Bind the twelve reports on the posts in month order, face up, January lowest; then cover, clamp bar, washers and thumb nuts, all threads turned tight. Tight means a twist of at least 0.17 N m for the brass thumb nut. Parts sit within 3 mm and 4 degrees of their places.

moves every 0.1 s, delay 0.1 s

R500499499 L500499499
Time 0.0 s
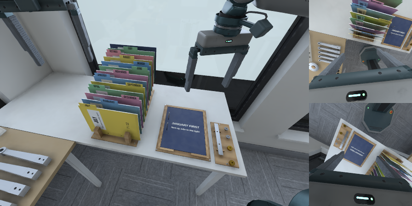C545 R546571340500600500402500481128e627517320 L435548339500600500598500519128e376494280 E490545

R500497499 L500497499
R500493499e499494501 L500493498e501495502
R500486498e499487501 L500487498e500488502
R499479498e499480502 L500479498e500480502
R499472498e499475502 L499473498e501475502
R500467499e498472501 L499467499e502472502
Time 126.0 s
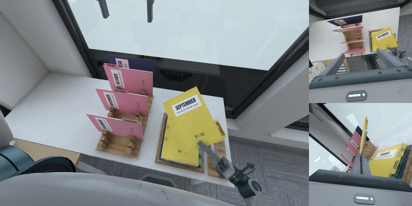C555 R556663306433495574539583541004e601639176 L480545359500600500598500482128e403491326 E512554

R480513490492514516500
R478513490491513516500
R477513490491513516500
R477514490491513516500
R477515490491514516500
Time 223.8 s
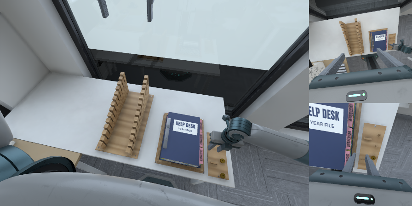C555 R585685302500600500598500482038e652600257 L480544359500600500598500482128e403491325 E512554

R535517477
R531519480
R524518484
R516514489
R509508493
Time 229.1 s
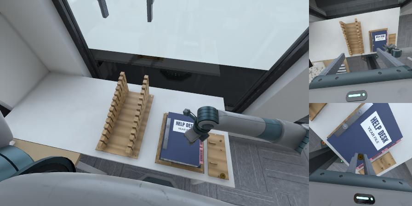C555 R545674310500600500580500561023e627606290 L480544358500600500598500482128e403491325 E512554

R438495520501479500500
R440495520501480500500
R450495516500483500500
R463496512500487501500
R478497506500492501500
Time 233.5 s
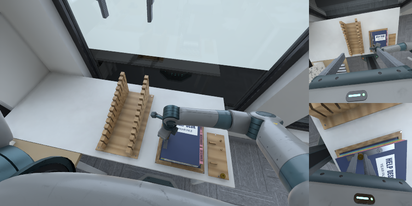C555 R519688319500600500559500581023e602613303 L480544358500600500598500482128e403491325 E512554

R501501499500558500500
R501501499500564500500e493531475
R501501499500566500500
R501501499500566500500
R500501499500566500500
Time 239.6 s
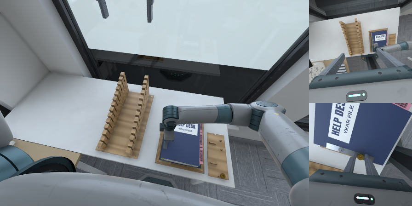C555 R519688319500600500509500400033e601603309 L480545358500600500598500482128e403491325 E512554

R500499499500435500500e493470519
R501499499500435500500
R501499499500435500500
R500499499499434500500
R500499499499434500500
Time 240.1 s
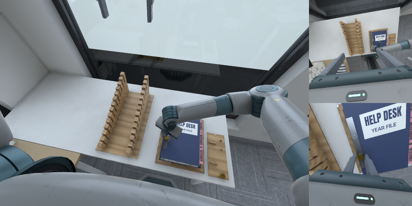C555 R519688319500600501592500460033e597588318 L480544358500600500598500482128e403491325 E512554

R500499499500435500500
R501499499500440500500
R501498499500450500500
R501498499500464500500
hold
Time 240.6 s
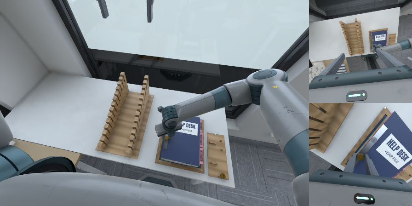C555 R519688319500600501591499541033e593580323 L480544358500600500598500482128e403491325 E512554

hold
hold
R500499499500500500467
hold
hold
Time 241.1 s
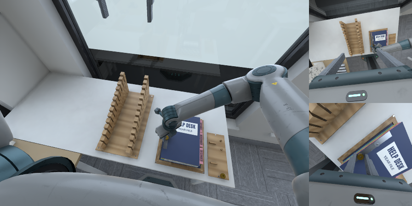C555 R519688319500600501583499555024e592578324 L480544358500600500598500482128e403491325 E512554

hold
R500500499500509500500
R500500499500529500500
R500500499500549501500e511518491
R500500499500561501500
R501500498500564501500
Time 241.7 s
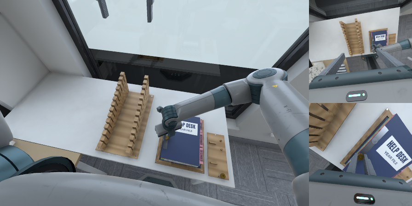C555 R519688319501600500595499531023e593581322 L480544358500600500598500482128e403491325 E512554

R500500498500564500500
R500500498500564500500
R500500498500565500500
R500500498500565500500
R500500498500565500500
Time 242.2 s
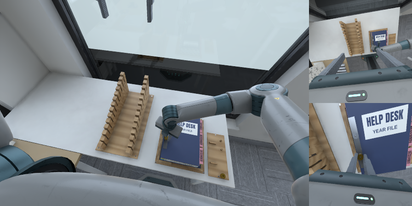C555 R519688319501600500574499433022e599595315 L480544358500600500598500482128e403491324 E512554

R500500499500564500500
R499500499500564500500
R499500499500564500500
R499500499501565500500e502527481
R499500499501565500500
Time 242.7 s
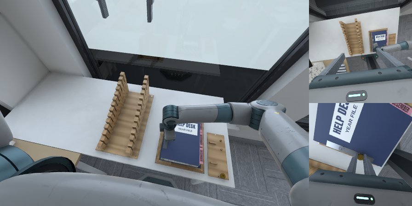C555 R519688319501600499497499400022e601605308 L480544358500600500598500482128e403491325 E512554

R499500499501565500500
R499500499500564500500
R500500499500564500500
R500500500501565500500e496528478
R500500500501565500500
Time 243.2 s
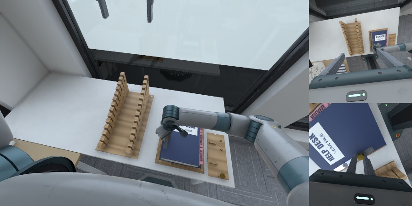C555 R519688318500600499416500445022e601617299 L480545358500600500598500482128e403491325 E512554

R500500500501565500500
R500500500501564500500
R500500500501564500500e488527474
R500500500501564500500
R501500500501564500500
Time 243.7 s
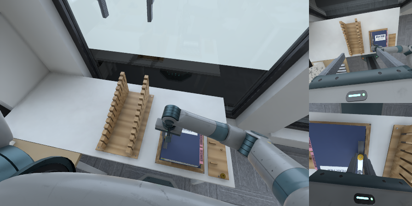C555 R519688319500600499411500546022e597631286 L480544358500600500598500482128e403491325 E512554

R501500500500565500500
R501500499500560500500e481524474
R501500499500550500500
R501500499500535499500
R501500499500519499500
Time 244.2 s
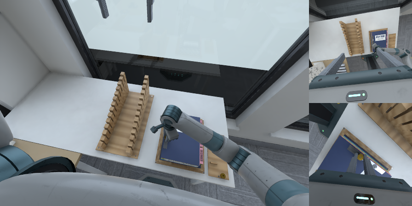C555 R519688319499600500473500596022e591640277 L480544359500600500598500482128e404491325 E512554

hold
hold
hold
R502500499500500500511
hold
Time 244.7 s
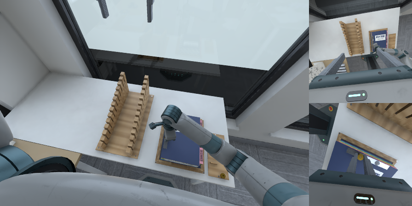C555 R519688319499600500489500599022e588642275 L480544359500600500598500482128e404491325 E512554

R501499499
hold
R499499499500497500500
R500499499500480500500
R500499499501460500500e522475529
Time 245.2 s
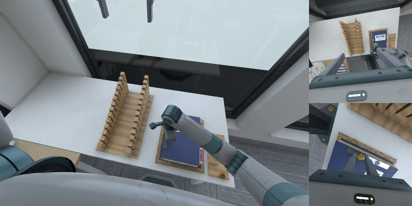C555 R519688319499600500487500599033e589642275 L480544359500600500598500482128e403491325 E512554

R501499499501444500500e529464539
R502499499500438500500
R501499499499436500500
R501499499499436500500
R500498499499436501500e513469528
